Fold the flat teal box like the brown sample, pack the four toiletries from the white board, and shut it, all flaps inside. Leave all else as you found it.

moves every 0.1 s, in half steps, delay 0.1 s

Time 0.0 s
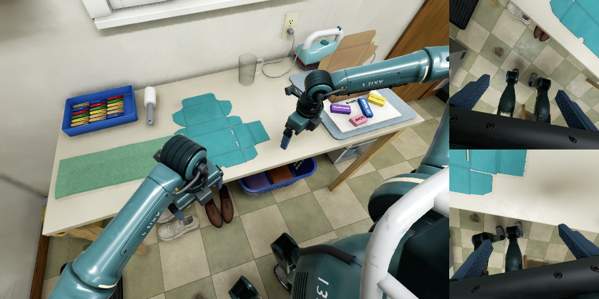C557 R557643351500600500575500566110e627565339 L482629293500600500576500566110e444587229

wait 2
L503502500500496497500
L510504502501490492500
L517504505500484484500e498502494
L522504505501478479500e497500490
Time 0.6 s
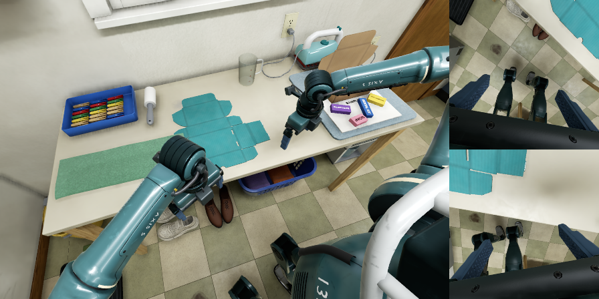C557 R557643351500600500575500566110e627565339 L483630293506600500571496570110e444588229

L528504509502472473500e496500488
L533502512501464466500e493506485
L537500517500456459500e493506482
L539492520496448454500e492506478
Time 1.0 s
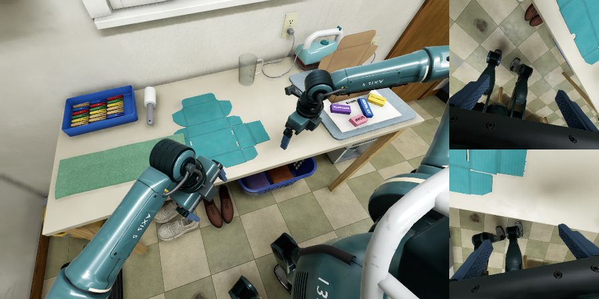C557 R556643352500600500575500566110e627565339 L489631295525597504553483583110e443588227

L540484527494442448500e492506478
L536474535489434442500e491510476
L528464544486426434500e490512472
L514454553481420428500e491512469
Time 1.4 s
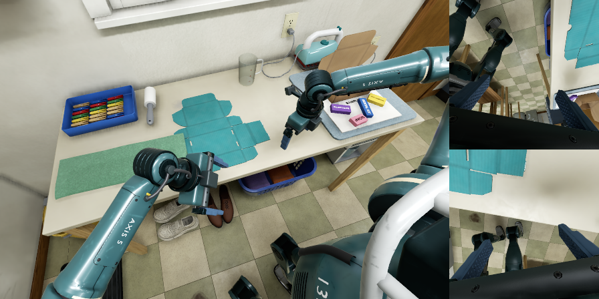C557 R557643352500600500575500566110e627565339 L498626303559579519495479598110e441590221

L498446561475414420500e491510466
L474440570470410414500e492510468
L445434578466406407500e491512461
L413438577464404401500e493514462
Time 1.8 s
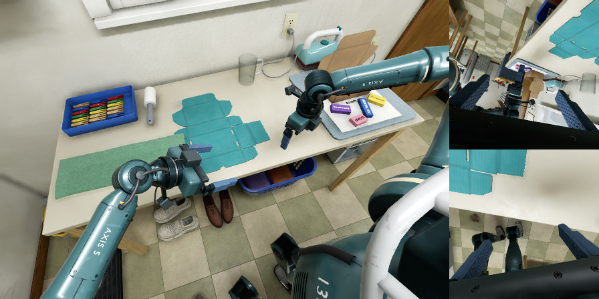C557 R557643352500600500575500566110e627565339 L493614317574544551436522574110e439592215

L380446574462402392500e493516459
L345460566462400382500e494516461
L315480551465400377500e496514460
L300504529469404379500
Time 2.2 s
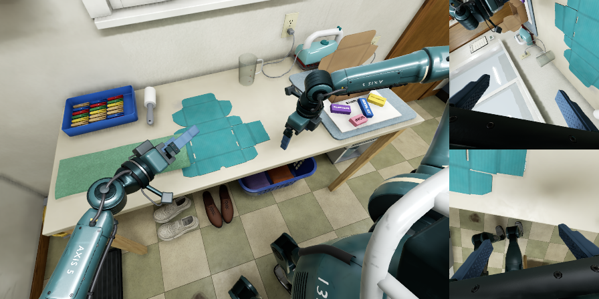C557 R557643351500600500575500566110e627565339 L463605331545512589452587512110e438595207

L300528509474406382500
L319546494481412390500
L343562483487416400500
L369570474487420413500
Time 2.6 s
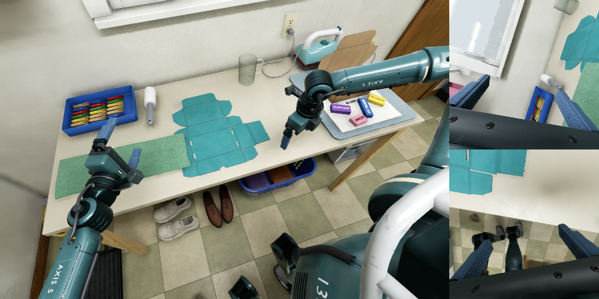C557 R557643351500600500575500566110e627565339 L428612331497512599523597489110e438597202

L386572466487422426500
L382566452487420439500
L368562432483420450500e498508514
L359550411479420458500e500500516
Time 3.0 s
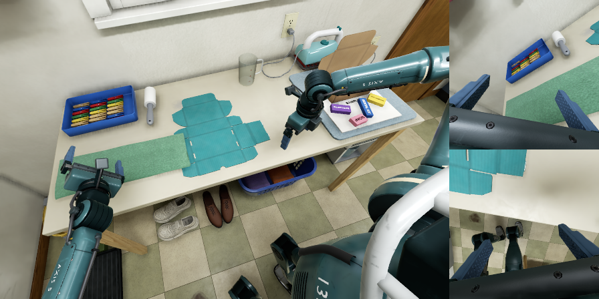C557 R557643352500600500575500566110e627565339 L399628321450536578571570513110e438599204

L364546391473424460500e501494514
L385540379472430459500e500498516
L417538377471438454500
L450538384473446450500
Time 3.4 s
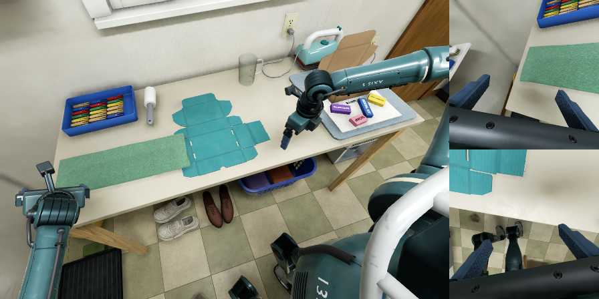C557 R556643351500600500575500566110e627565339 L375637297435566538576552539110e438598206

L480534398477456449500
L504528412483464450500
L516524421486470450500
L525518432487478452500
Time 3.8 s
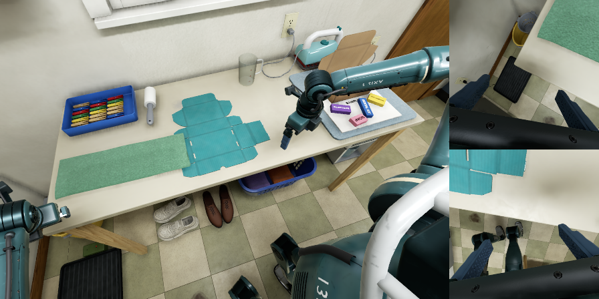C557 R557643351500600500575500566110e627565339 L373642280454588513578533553110e438598208

L531516439489482455500
L530512445493484459500
L526510449495488465500
L523508456496490470500
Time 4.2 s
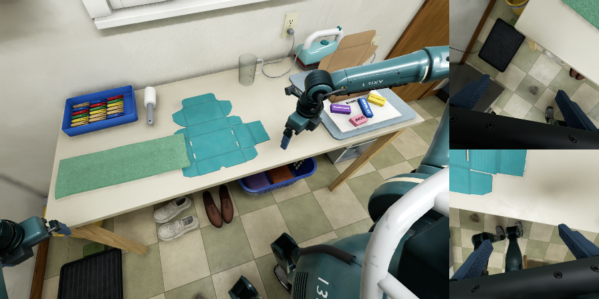C557 R557643351500600500575500566110e627565339 L379646266485599502578510562110e438598209

L521506462497492477500
L516504472498494481500
L511502481497496487500
L505500491
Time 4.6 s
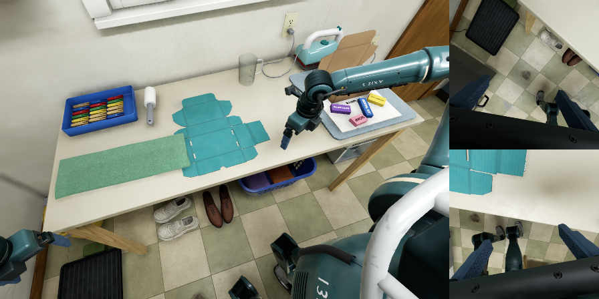C557 R557643351500600500575500566110e627565339 L383647260499600500575500566110e438599208

hold
L499500498500500500500
hold
hold
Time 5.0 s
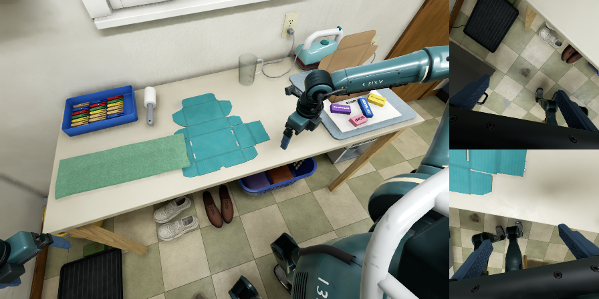C557 R556643351500600500575500566110e627565339 L383647259500600500575500566110e438599208

hold
R500500500498502501500
R500498500498508504500
R500498503495516507500
R500496503492522512500
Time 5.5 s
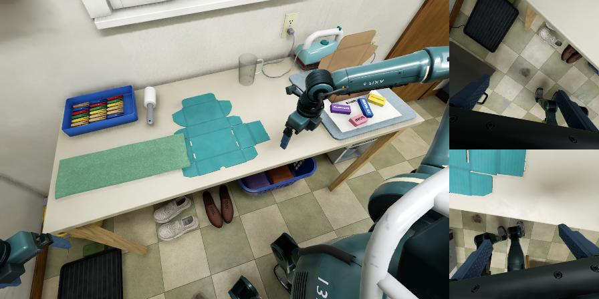C557 R556643352499600499577502563110e627565339 L383647259500600500575500566110e438599208

R498494504487528516500e529512495
R495490504485536520500
R494488505481544521500e537518491
R492486506476550524500e542526492
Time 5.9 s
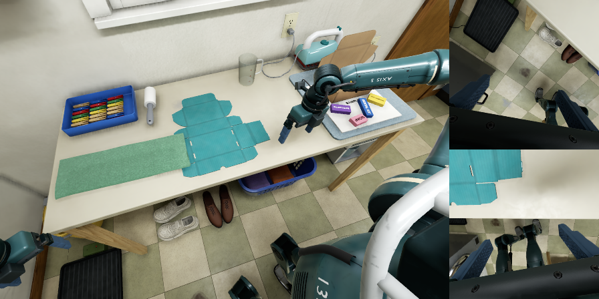C557 R556641352483598490590520539110e635569338 L383647259500600500575500566110e438599208

R489484509471554528500e547532491
R484480513467560532500e549540491
R481476515459564535500e551550490
R478470520452568536500e549558491
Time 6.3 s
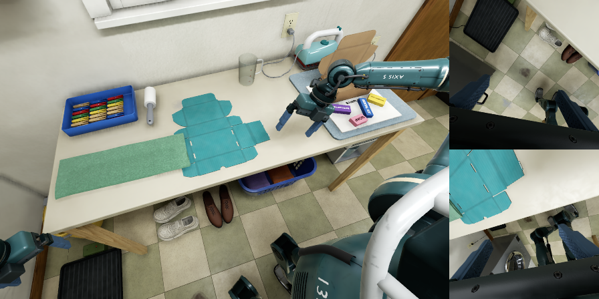C557 R553637355456587480590544493110e645577336 L383647259500600500575500566110e438599208

R476466524443568538500e548566492
R474462528436570541500e545576492
R472460533427568543500e538580493
R472458538420564544500
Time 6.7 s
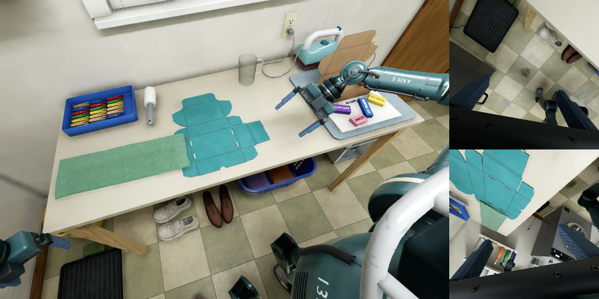C557 R548630359426564477562550439110e652588335 L383646259500600500575500566110e438599208

R469456545410560544500 L500500500
R466458548401552546500
R465462552391544546500e491608508
R459470554385536546500e478606510
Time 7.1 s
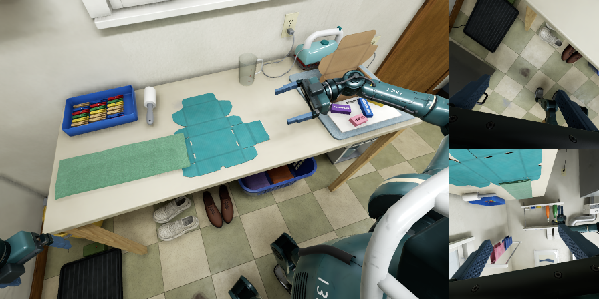C557 R541620370402515485514496401110e656613335 L383646259500600500575500566110e438599208

R449474551380526545500e458604515
R437484546374514545500e445600518
R423492539370502543500e428594522
R406498527369492538500e412584525
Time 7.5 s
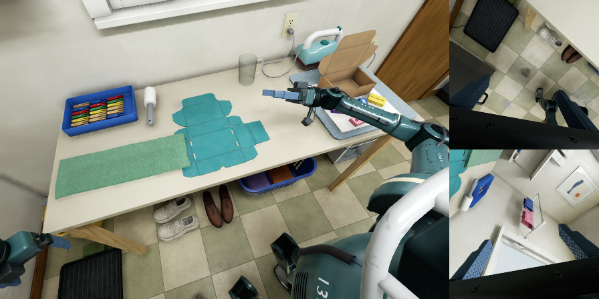C557 R528616380403477501518422439110e644633339 L383647259500600500575500566110e438599208

R386502512367480532500 L500500500
R368506488368470527500
R347508463368460521500
R332506435372454513500
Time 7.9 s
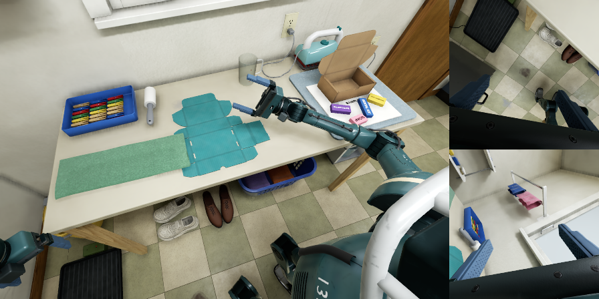C557 R501617379408463511538413532110e621646344 L383646259500600500575500566110e438599208

R326502404376448505500
R323500373380444494500
R329500348388442482500
R338506327398444469500
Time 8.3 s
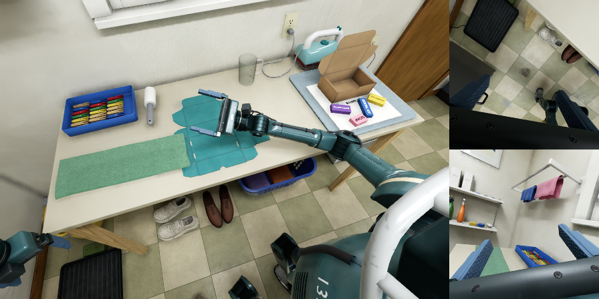C557 R469617359405470504515463592110e598648346 L383647259500600500575500566110e438599208

R352522316407452454500
R372544325419464437500e371436480
R404566364440480425500e390426478
R438578416461496423500e414424479
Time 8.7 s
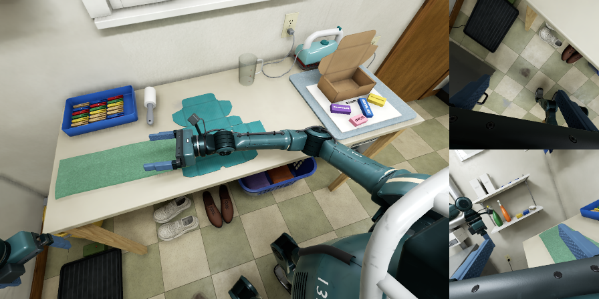C557 R437625320402509482485533593110e564633343 L383647259500600500575500566110e438599208

R469580461478510428500e435434480
R488574492489518432500e448440480
R504564512495522437500
R516554523499522442500
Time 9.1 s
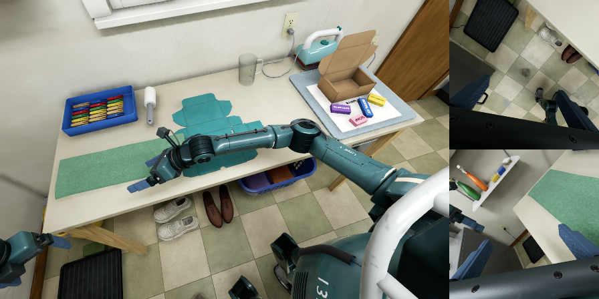C557 R433640316415552488514544589110e552621339 L383647259500600500575500566110e438599208

R527544530502524445500
R533534532503526449500
R538522531505526455500e475454482
R541516529505524458500
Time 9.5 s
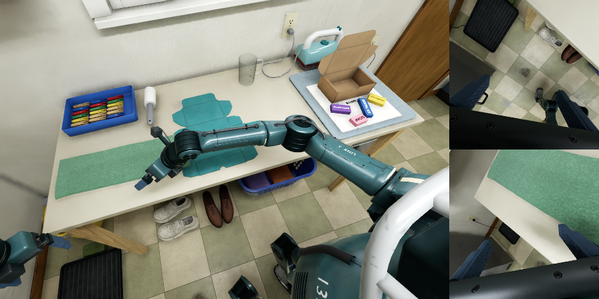C557 R439647321436577500541534585110e548615336 L383647259500600500575500566110e438599208

R541506526504522463500
R540502521504522466500
R539496520506522469500
R537494517506520472500
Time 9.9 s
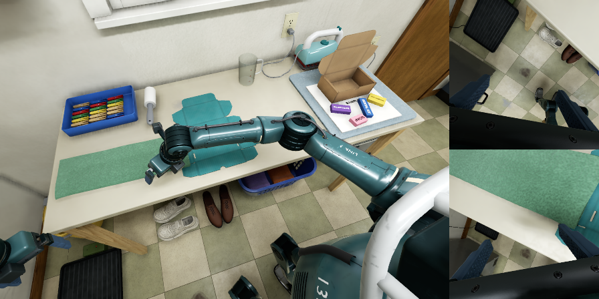C557 R447649326459590511561518577110e544607332 L383647259500600500575500566110e438599208

R533492515505516478500
R528490513503514482500
R525492508503512485500
R519492505503510487500e495480491
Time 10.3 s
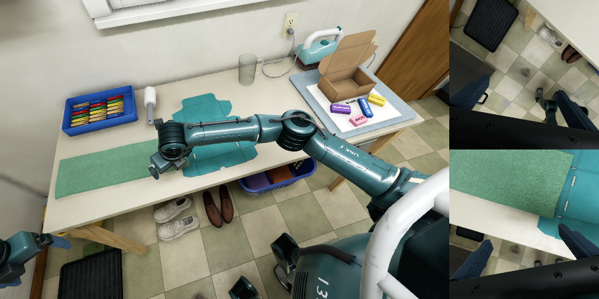C557 R454647329476595519573504569110e541603329 L383647259500600500575500566110e438599208

R514494504502508490500
R511496504
R504498502500502497500
hold
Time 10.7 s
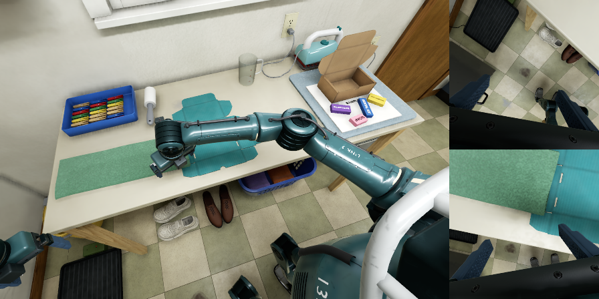C557 R456646330481596521575500566110e541601328 L383647259500600500575500566110e438599208

hold
hold
B500500499
B503498490
B507495475
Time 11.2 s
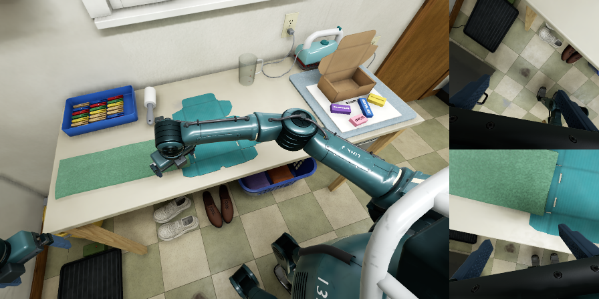C557 R457646331482596521576500565110e541600328 L383647261500600500576500565110e437599210

B512492458
B516489444
B519487434
B520486429
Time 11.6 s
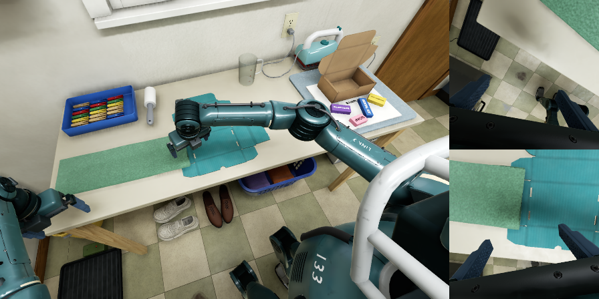C557 R472646353485596523585500553110e555600338 L389647295500600500585500553110e435599236

B520486428
B518488434
B515489444
B511492457
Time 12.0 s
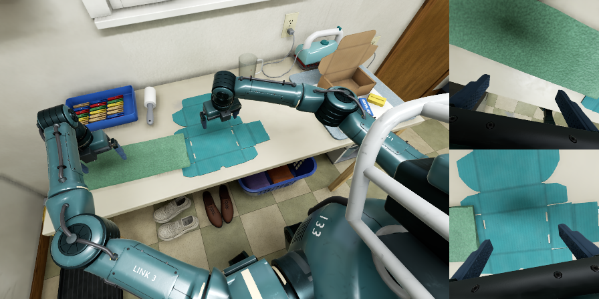C557 R497646379490596526593500536110e575600348 L404647338500600500593500536110e437599271

B507495473
B503498488
hold
hold
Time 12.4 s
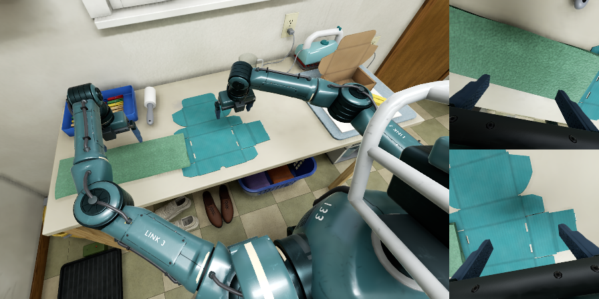C557 R504646384491596526595500531110e580601349 L409647348500600500595500531110e439599280

hold
hold
R500506500500500500460 L500506500500500500490
R506536501 L506532501
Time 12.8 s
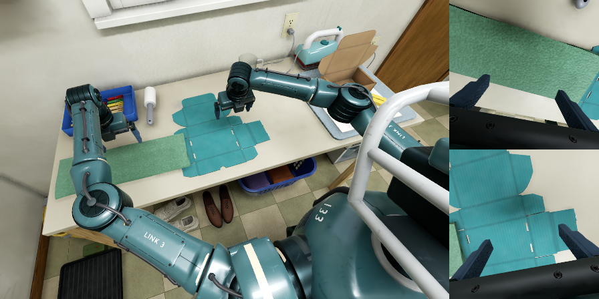C557 R504646384491596526595500531107e580601349 L409647348500600500595500531110e439599279

R513572500 L513562500
R517590502 L516580500
R516590500 L514580502
R514582499 L513574500
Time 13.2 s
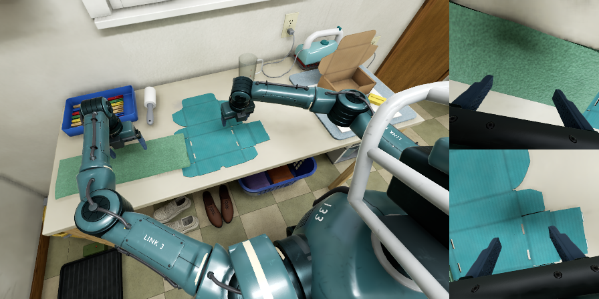C557 R507662384491596526595500531071e584610352 L411661348500600500595500531100e438606277

R510572500e510534502 L511564501
R506550501e506518501 L506546501
R503534500 L503532500
R502524499 L500524500
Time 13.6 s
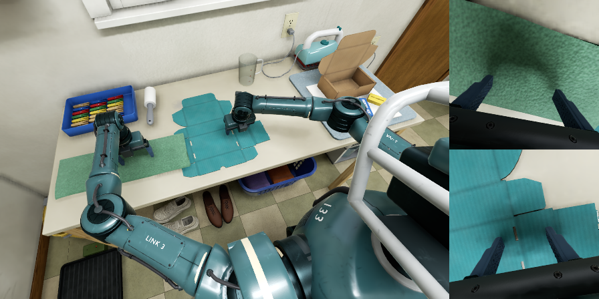C557 R508674384491596526595500531070e585615352 L413672348500600500595500531100e437610277

R500522500 L500522500
L500514500
L500508503
hold
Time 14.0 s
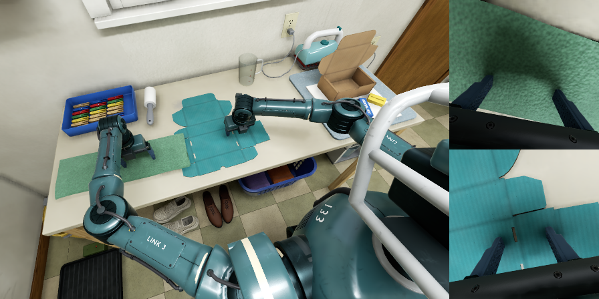C557 R508675384491596527595501531069e585616352 L413675348500600500595500531100e438611277

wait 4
L497502503
hold
L498502501
hold
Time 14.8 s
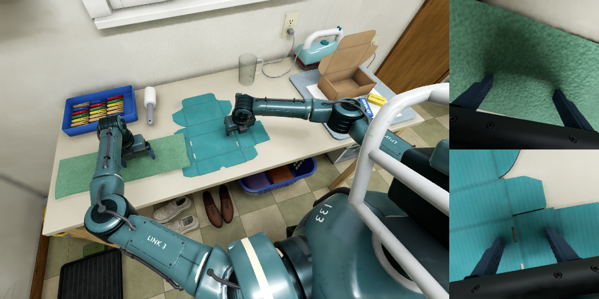C557 R508675384491596526595501531069e585616352 L413675348500600500595500531100e438611278

hold
L498504501
R503516500 L498508501
R517516499 L498512501e502496499
R536516500 L498512501
R562516501 L498510501
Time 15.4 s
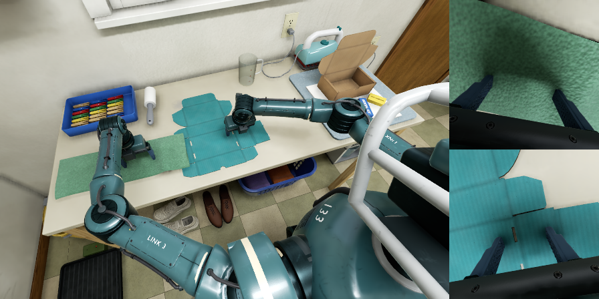C557 R509675384490596527595501532069e589615353 L413676348500600500595500531100e438611278

R581516502
R589516503
R590516500
R590516500
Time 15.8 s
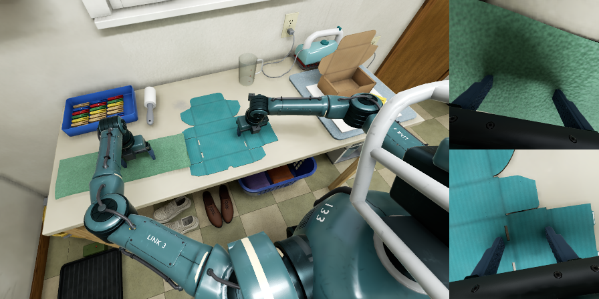C557 R524675384490596527595501532069e605615358 L413676348500600500595500531100e438611278

R591516501e589500508
R591516501e585500504
R591516501e584498499
R591516499
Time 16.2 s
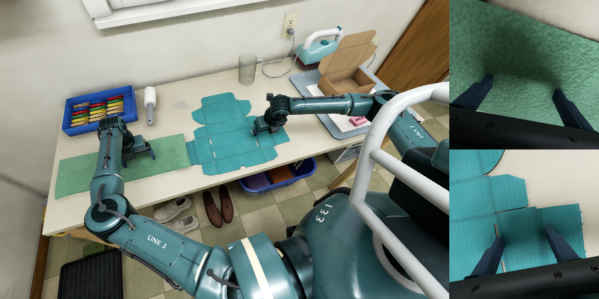C557 R539675383490596527595501532070e618614359 L413676348500600500595500531100e438611278

R591516499
R591516499
R587516499
R574516500
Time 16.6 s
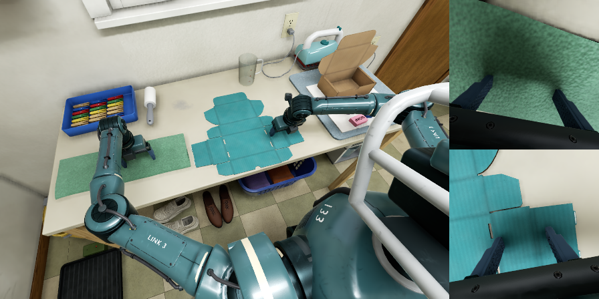C557 R558675383490596527595501532069e639614356 L413676348500600500595500531100e438611278

R557516501
R536516500
hold
hold
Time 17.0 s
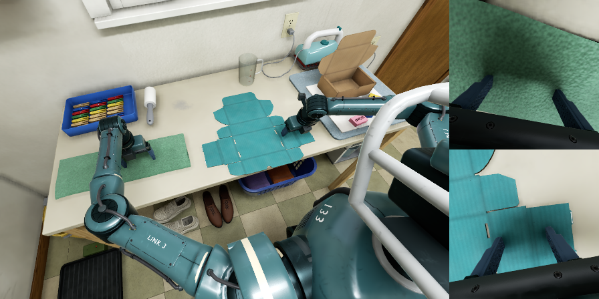C557 R567675383490596527595501532069e645614354 L413676348500600500595500531100e438611278

hold
R508516501497498497500 L498490501
R510516500497496497500 L501468502
R513516500497494497500 L511442504
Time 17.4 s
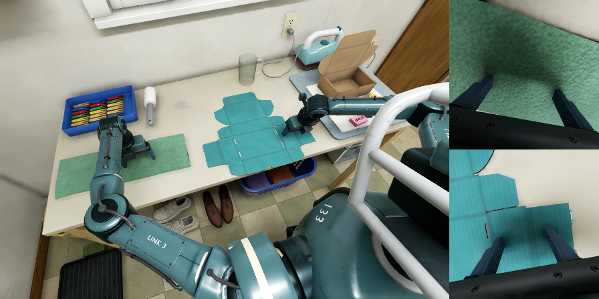C557 R567675383490596527595501532069e646614353 L413674348500600500595500531100e438610277

R513516500499494498500 L526424510
R513516500499494498500 L548422515e500464500
L568432520e503464503
R510516500497496497500e500498500 L590458523
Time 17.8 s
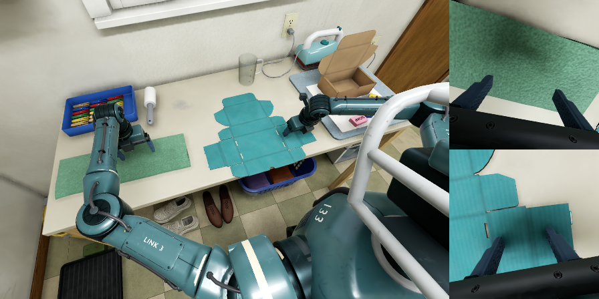C557 R568675383489596527593501536069e647614353 L420659350500600500595500531100e437603277

R510512500 L608484529
R508496501 L619500530
R507476502 L619506530
R500460516493502498500 L618506528
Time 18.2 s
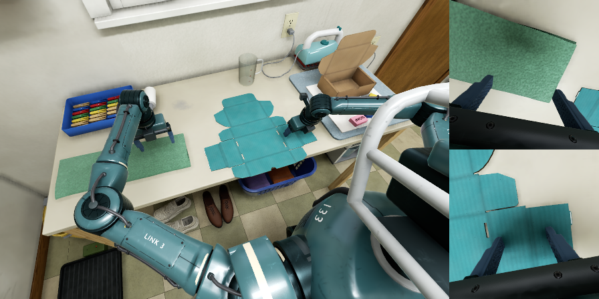C557 R569674383490596526593500537070e648612353 L442656355499600500595501531100e440603281

R497458528489502496500 L619506527
R494468541485502494500 L621506529e529496549
R495474548482504494500 L619506530e534494552
R494476551479506493500 L618504528e541492557
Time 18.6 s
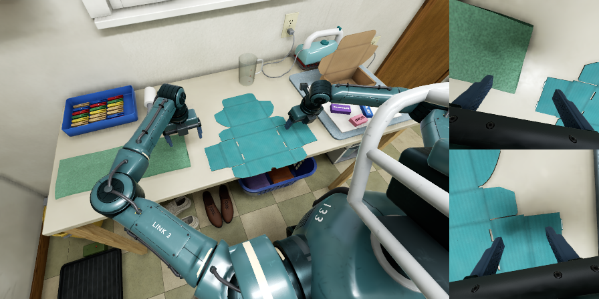C557 R569667388492598519593500536070e644609354 L464657360499600500595500531100e443603288

R496478552481504492500 L618506528
R496478552481504492500 L618504528
R496478549482504494500 L621506529
R497486531489504496500 L621506529
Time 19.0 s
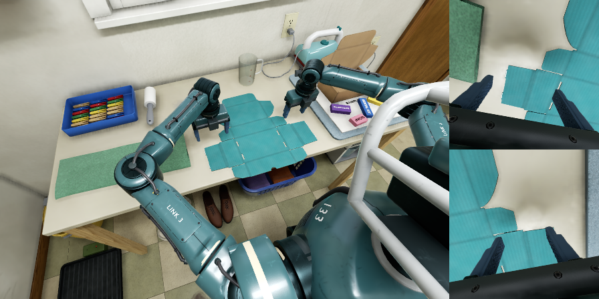C557 R568662400498600503595500532070e630607358 L491658367500600500595500531100e456602303

L619504530e572500558
L618504528500500500500e581494556
L611504526
R501502502500500500500 L569504516
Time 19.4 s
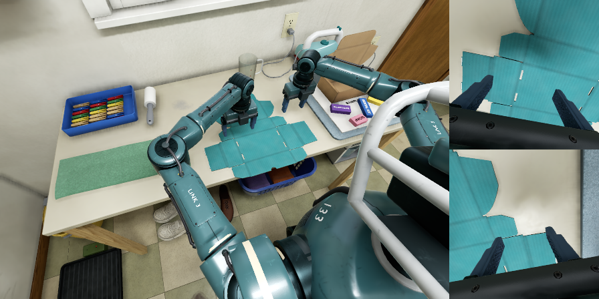C557 R568660403500600500595500531070e628607358 L516659372500600500595500531100e472602314

hold
L500500500
hold
hold
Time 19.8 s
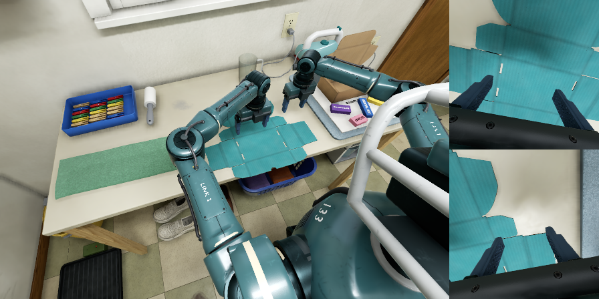C557 R567660403500600500595500531070e628607358 L522659374500600500595500531100e475602315

hold
R504510499500500500460 L500534500
R509518498500500500460 L502566499500502500500
R507516499500500500460 L504580499500504500500
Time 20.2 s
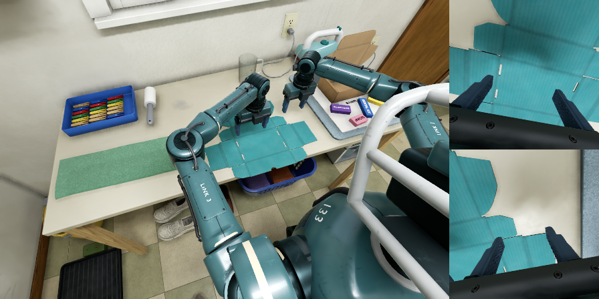C557 R568662403500600500595500531060e629608358 L523665374500600500595500531100e475606316

R503506500500500500460 L504570499
R500500500500500500460 L503550497
R500500500500500500460 L500532500500500500500
R500500500500500500466 L500522500
